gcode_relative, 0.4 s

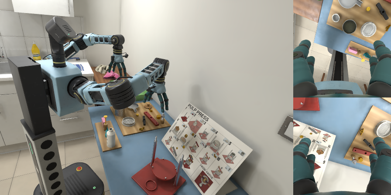R 364 -441 1075, 0 0 -100, 0 100 0, 112, tips 19 -66 131, 19 66 131, -19 66 131, -19 -66 131. L 413 -40 1129, 0 0 -100, 0 -100 0, 112, tips 19 66 131, 19 -66 131, -19 -66 131, -19 66 131. Base. Camera -282 -915 1508, 68 58 -45, 68 -73 10

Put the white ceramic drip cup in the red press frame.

T1 G91 G1 X0.2 Y1.2 Z0.6
T2 G91 G1 X-1.1 Y0.4 Z0.5
M100 (base) 46.9 40.8 1.6
